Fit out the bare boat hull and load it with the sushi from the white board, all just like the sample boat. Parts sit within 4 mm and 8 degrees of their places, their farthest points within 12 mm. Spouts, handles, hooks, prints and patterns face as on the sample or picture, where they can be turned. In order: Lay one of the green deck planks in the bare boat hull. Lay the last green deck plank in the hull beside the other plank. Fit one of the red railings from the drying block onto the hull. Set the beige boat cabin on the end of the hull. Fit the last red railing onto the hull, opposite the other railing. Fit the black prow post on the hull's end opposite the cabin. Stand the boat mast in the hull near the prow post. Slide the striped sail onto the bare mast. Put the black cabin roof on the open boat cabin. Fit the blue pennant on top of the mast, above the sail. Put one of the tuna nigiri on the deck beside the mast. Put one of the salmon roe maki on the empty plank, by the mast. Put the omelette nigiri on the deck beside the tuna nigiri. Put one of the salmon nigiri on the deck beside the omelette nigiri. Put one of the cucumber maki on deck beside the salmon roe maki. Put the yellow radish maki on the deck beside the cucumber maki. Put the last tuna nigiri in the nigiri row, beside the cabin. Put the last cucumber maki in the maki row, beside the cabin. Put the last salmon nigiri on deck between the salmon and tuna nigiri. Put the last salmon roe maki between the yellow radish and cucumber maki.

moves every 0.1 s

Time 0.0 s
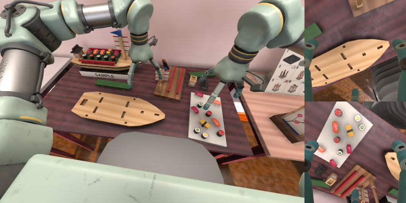C554 R563585321500600500401500514142t500418647i571541647m429541647e623544290 L491587350500600500599500486142t500582647i571459647m429459647e424534330

R499499499t500501500i499500500m501500500 L499499499t500499500i499501500m501500500
R502497498t500509500i492496500m508496500 L496500501500498500500t500491500i492505500m508505500
R506494497500501500500t500512500i490494500m510494500 L492502503500495500500t500488500i490506500m510506500
R515487493500503500500t500511500i491494500m509494500 L483506509500488500500t500489500i490505500m510506500
R525479490500506500500t500508499i491495499m509495499 L472511516500480500500t500492500i491505500m509505500
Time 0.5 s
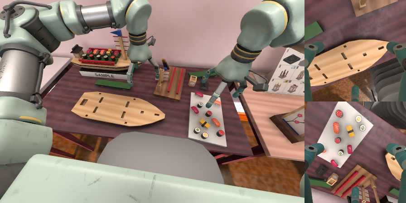C554 R564584320500600500401500514128t500428647i562536647m438536647e624544289 L490588351500600500599500489128t500572647i562464647m438464647e422534330

R537471485500509500500t500506500i491495500m509495500 L460517524500471499500t500494500i490505500m510506500
R548464482500511500500t500505500i491495500m509495500 L450522531500463499500t500495500i490506500m510506500
R556461479500512500500t500506500i490494500m510494500 L443527535501459499500t500495500i491506500m509505500
R561461477500513500500t500507500i490494500m510494500 L440531537501457500500t500493500i496502500m504502500
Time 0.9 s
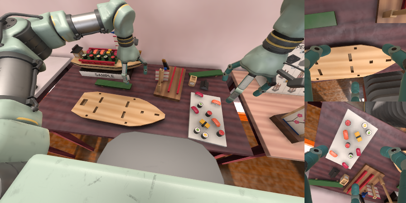C554 R579574315500600500403500526104t500437647i551529647m449529647e632538276 L475595361501600500596499528103t500564647i550471647m450471647e412540327

R563465476500513500500t500508500i490494500m510494500 L440535537501457500500t500492500i496502500m504502500
R562470477500513499500t500508500i490494500m510494500 L441537536501457500500i500500499m500500499
R556476479500512499500t500508500i490494500m510494500 L443540536501458500500i489507499m511506499
R547481482500510499500t500508500i490494500m510494500 L444542535501459500500t500500499i499501500m501501500
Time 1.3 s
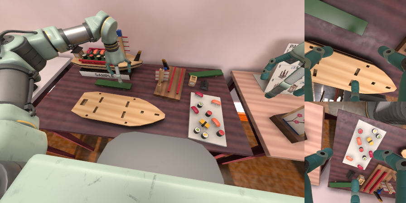C554 R599563308500600500408500540079t500447647i539522647m461522647e640533258 L456607374501600501572499570092t500556647i546473646m454473646e404549324

R535486486500508500500t500508500i489494500m511494500e507492471 L446543533501461500500t500499500i496502500m504502500
R524490490500506500500t500511500i491495500m509495500 L449543531501463500500t500498500i504497500m496498500
R514494494t500512500i495497500m505497500 L456540526501468500500i503498500
Rt500512500i497498500m503498500 L465536521501475500500
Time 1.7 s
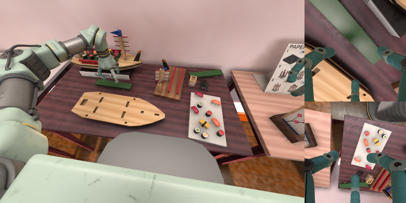C554 R609560305499600500412499547055t500459647i528516647m472516647e642531250 L439621385501600501536499593090t500554647i545474646m455474646e402558323

Rt500502499i498499499m502499499 L476529514501482500500
R500499499500500499500t500507498i489494496m511494496 L485521509501489500500
Rt500505500i499500500m501500500 L492513504501494500500
Rt500506499i495497498m505497498 L496505501
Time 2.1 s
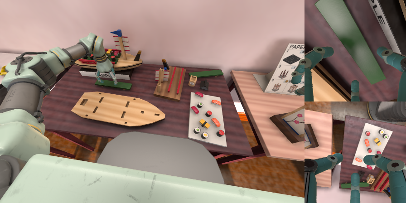C554 R610560305500600500412500547040t500467646i522513645m478513645e642531249 L432630389501600502520498598091t500554647i546473647m454473646e403563323

Rt500511497i489494496m511494496
Rt500501500i501500500m499500500
Ri507504502m493504502
Rt500495502
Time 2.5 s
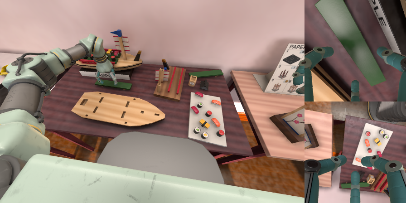C554 R610560305500600500412500547031t500473645i519511644m481511644e642530249 L432631389501600502519498598091t500554647i546473647m454473646e403564323

hold
Rt500499501i502501501m498501501
R499498498 L499498498
R499497497 L499497498
hold
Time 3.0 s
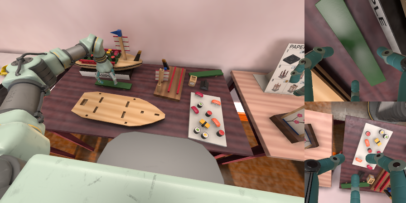C554 R610560304500600500412500547046t500469647i527516647m473516647e642530249 L432630389501600502519498598091t500554647i546473647m454473646e403563323

hold
hold
L500499498
L500503498
L500508498
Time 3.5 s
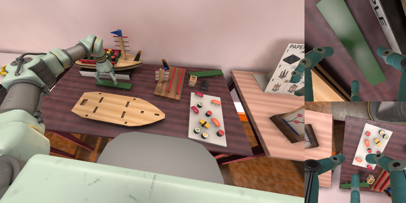C554 R610559304500600500412500547046t500469647i527516647m473516647e642530249 L432631389501600502519498598091t500554647i546473647m454473646e403563323

L500514499
L501517499
L501519499
L501520499
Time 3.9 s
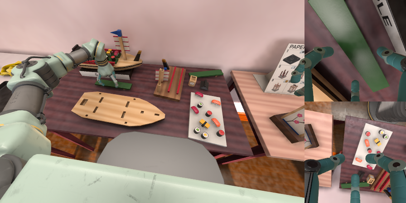C554 R610559304500600500412500547046t500469647i527516647m473516647e642530249 L432637389501600502519498598091t500554647i546473647m454473646e404566323

L500518498
L500515499
L500509498
L500504499
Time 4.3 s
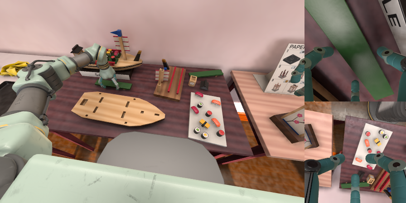C554 R610559304500600500412500547046t500469647i527516647m473516647e642530249 L432642389501600502519498598091t500554647i546473647m454473646e405570323

hold
hold
hold
Lt500485500i491505500m509505500
Lt500495503
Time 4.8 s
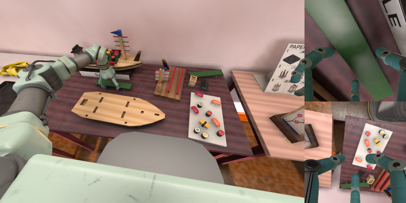C554 R610559304500600500412500547046t500469647i527516647m473516647e642530249 L432642389501600502519498598082t500547647i543475647m457475646e405570323

Lt500488501
Lt500488500
Lt500485499
Lt500485498i499502500
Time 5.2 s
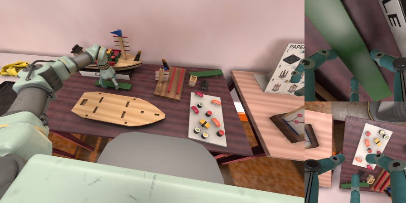C554 R610559304500600500412500547046t500469647i527516647m473516647e642530249 L432642389501600502519498598071t500540649i538475647m462475646e405570323

Lt500486498i498505500m502504501
Lt500485498i497509500m503508501
Li496512499m503512500
Lt500485497i494513498m505513499
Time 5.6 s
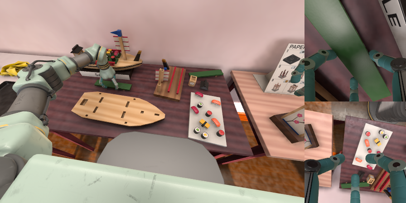C554 R610559304500600500412500547046t500469647i527516647m473516647e642530249 L432642389501600502519498598070t500538649i538475647m462475647e405570323

Lt500485497i494514498m506513498
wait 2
L500494497
L501488494
L503477486
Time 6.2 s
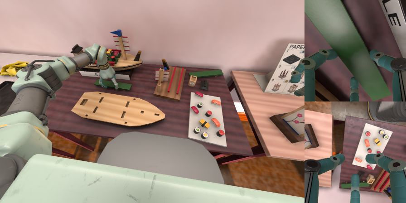C554 R610559304500600500412500547046t500469647i527516647m473516647e642530249 L433641388501600502520498598069t500539650i538477647m463476647e404569323

L506468476
L511463460501500500500e471485484
L515463447e467487479
L518467436501500500500
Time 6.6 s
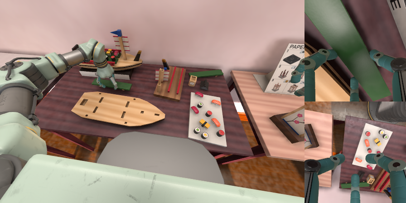C554 R610559304500600500412500547046t500469647i527516647m473516647e642530249 L435632380501600503520497598069t500539650i538477647m463476647e395564318

L519473431
L519482432
L517489438500500499500
L515497447500500499500
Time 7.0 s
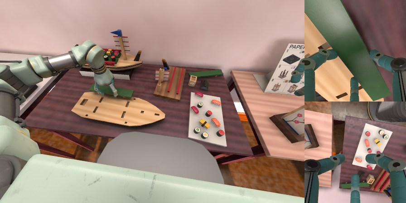C554 R610559304500600500412500547046t500469647i527516647m473516647e642530249 L442623357500600505520495598069t500539650i538477647m463476647e386562311

L511502457
L508505469500500500500
L505505480
L503503489
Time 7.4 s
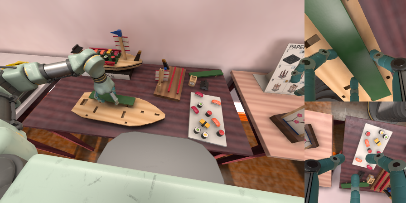C554 R610559304500600500412500547046t500469647i527516647m473516647e642530250 L445624346501600505519495598069t500539650i538477647m463476647e383564308

hold
L500500498
hold
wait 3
L500500500
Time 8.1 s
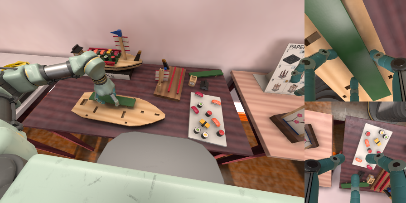C554 R610559304500600500412500547046t500469647i527516647m473516647e642530250 L445625344501600505519495598069t500539650i538477647m463476647e383564307

L501501500500500499500
L501502501
L501503501
L500503501
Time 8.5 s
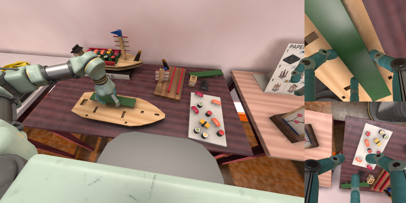C554 R610559304500600500412500547046t500469647i527516647m473516647e642530250 L446627344502600505519495598069t500539650i538477647m463476647e383565307

L500505500
L500505499
L500506499
L500506499
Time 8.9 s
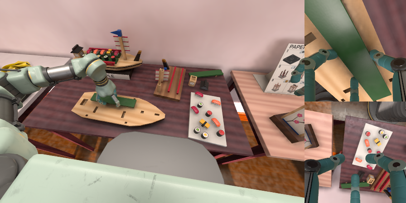C554 R610559304500600500412500547046t500469647i527516647m473516647e642530250 L446629345502600505519495598069t500539650i538477647m463476647e383566308

L500506499
L500507499
L500507499
L500508499
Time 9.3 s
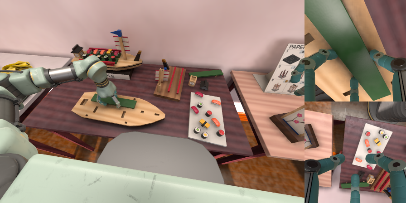C554 R610559305500600500412500547046t500469647i527516647m473516647e642530250 L446630345501600505519495598069t500539650i538477647m463476647e384567308

L500507499
hold
L500498499
Li496509499m504510499
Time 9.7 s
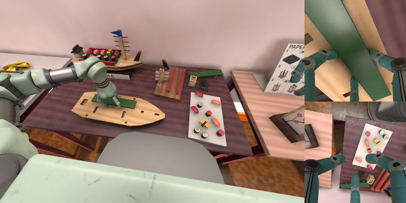C554 R610559305500600500412500547046t500469647i527516647m473516647e642530250 L446631345501600505519495598069t500540650i538477647m463476647e384567308

hold
hold
Li495509499
L500498499
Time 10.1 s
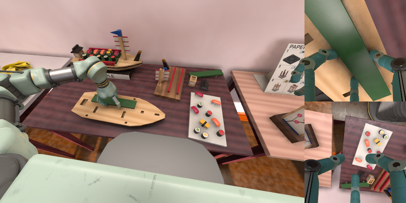C554 R610559304500600500412500547046t500469647i527516647m473516647e642530250 L446631345501600505519495598070t500540650i538477647m463476647e384567307

Lt500492499i498505500m502505500
L500497499t500499500i500501500m500500501
Lt500502500i501499500m499499500
L500496498t500503500i503499500m497499500
L499494498t500503499i504499500m496499499
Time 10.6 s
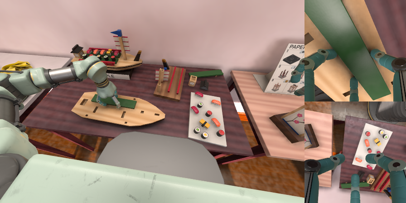C554 R610559304500600500412500547046t500469647i527516647m473516647e642530249 L446631344502600505519495598075t500543650i540475647m461475647e384567307

L499490498t500509498i508497500m492497500
L499488499t500508498m494498500
L500487501t500504498i503499500m497500500
L501490505t500499498i498502499m502503499
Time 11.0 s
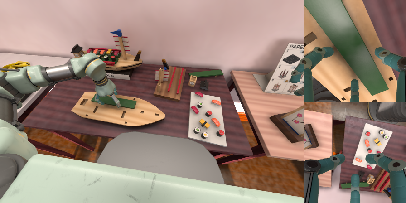C554 R610559304500600500412500547046t500469647i527516647m473516647e642530250 L446627345502600505520495598087t500550648i546473647m456473647e383565307

L502494512502500500500t500497499i495503500m504504500
L503498517503501500500i495503500m504503500
L503500520504501499500
L502502517t500499500
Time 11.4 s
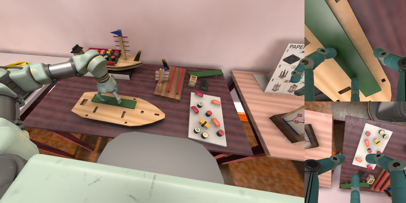C554 R610559304500600500412500547046t500469647i527516647m473516647e642530249 L447627350502600508520492598079t500547647i541476647m460476647e385565309

L501504510i499501500
L501505504
L500507500
L500507499
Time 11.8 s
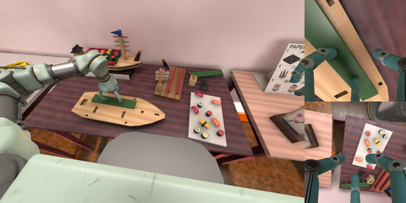C554 R610559304500600500412500547046t500469647i527516647m473516647e642530250 L447628352502600508520491598078t500547647i541476646m460477647e386566310

L500509498
L499511499
L499514499i498501501
L498515499m499500500
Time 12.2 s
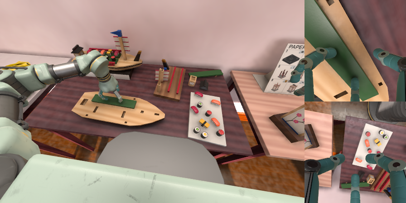C554 R610559305500600500412500547046t500469647i527516647m473516647e642530251 L447628353502600508520492598078t500547647i542476646m460476646e386566311

Li497501501
hold
Li496501502
Lm499500502
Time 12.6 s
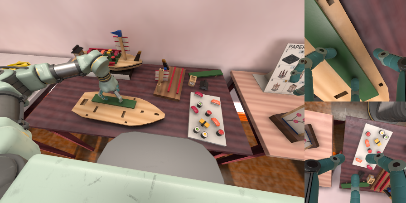C554 R610559305500600500412500547046t500469647i527516647m473516647e642530251 L447629353501600507520493598078t500547647i542476645m460477645e387566312

hold
L499513498i495501503
L499507498m499500503
L498500498
L497495499
L493493499i495501502
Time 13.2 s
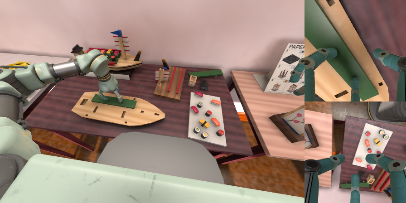C554 R610559305500600500412500547046t500469647i527516647m473516647e642530250 L447628353501600507520493598077t500547647i540476648m459477648e387566311

L485493501i496501501
L475494502i500501499m501500499
L468497504i502500499
L467500505i503499499
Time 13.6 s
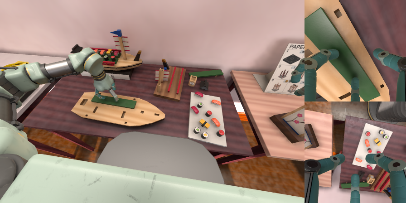C554 R610559304500600500412500547046t500469647i527516647m473516647e642530249 L441626353502600508520491598075t500547647i538478648m460477647e382564307

L476503504i503499499m500500499
L487505502
L496507500
L499508499
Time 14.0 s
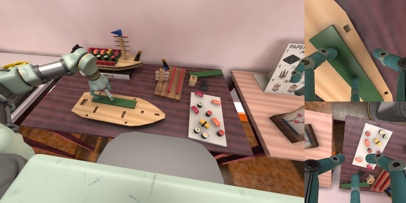C554 R610559304500600500412500547046t500469647i527516647m473516647e642530250 L435628355503600508520491598077t500547647i540477647m460477647e380564304

L500509499
L500512499
L500515499500500500500
L500517499
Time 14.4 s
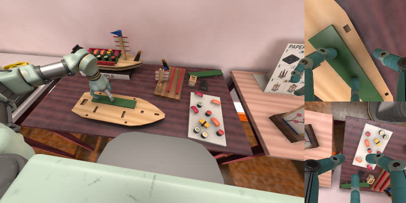C554 R610559305500600500412500547046t500469647i527516647m473516647e642530251 L435629356502600508520492598077t500547647i541477645m460477646e380565305

L499517499
Li498500502m498500502
hold
Li497500503
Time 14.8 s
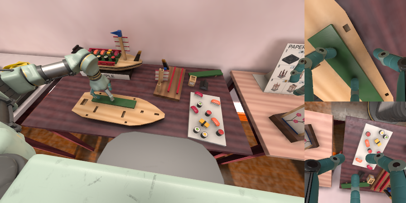C554 R610559305500600500412500547046t500469647i527516647m473516647e641530251 L435629356501600507520493598078t500547647i542476645m461476645e380565306

Li497501503m497501503
hold
R498496501t500492500i507504500m493504500 L499508498t500491500i492504502m506505502
R498491501t500483500i514508500m486508500 L499493498t500488499i489506501m510507501
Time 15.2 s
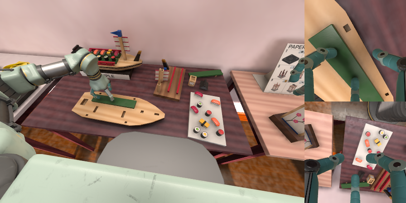C554 R610559305500600500412500547053t500465647i529517647m471517647e641530251 L435628356501600507520493598074t500543647i541477646m461477646e381565306

R498486501t500479500i519511500m481511500 L498477497502499499500t500488500
R498484499e496485498 L495461495502497499500t500495500i489505500m510506500
R499486497e497487498 L491445488501495499500t500495500i495502500m504502500
R500490495 L486435480499492500500i496502500m503502500
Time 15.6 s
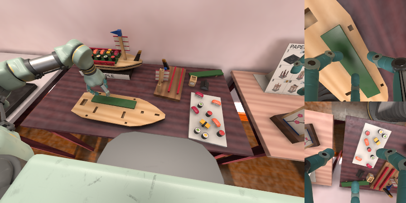C554 R610555304500600500412500547090t500447647i546527647m454527647e641526249 L433617353502600508517492598051t500533647i530483647m471484647e379560303

Rt500499500 L483428476498490500500t500496499i497502499m504502499
L480425474497489500500t500492498i490506497m510506497
L479425474497489500500t500498499i498502499m502501499
L478424473496489500500t500495499i494504498m506503498
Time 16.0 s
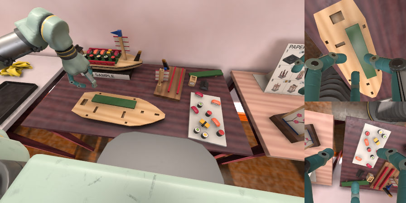C554 R610554305500600500412500547091t500447647i546527647m454527647e641526249 L427593345501600505505495600038t500528645i524486645m477487645e374550298

L478425473496488500500t500504502i504498502m496497502
L478427472496488500500i503498502
L480435474497489500500t500504501
L483444477497491500500
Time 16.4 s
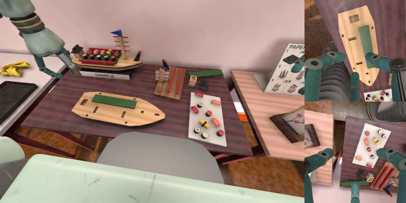C554 R610554304500600500412500547091t500447647i546527647m454527647e641526249 L420570337501600502492498600045t500531647i526485647m474485647e372539292

L486457482498493500500
L491470487498495500500m499500500e500479491
L494482492
L497491496499498500500
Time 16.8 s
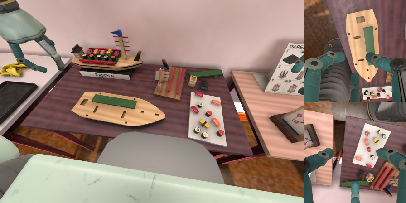C554 R610554305500600500412500547091t500447647i546527647m454527647e641526249 L417560333501600500486500599045t500531646i526485647m473485647e371532288

hold
hold
hold
L500499498
B499499504
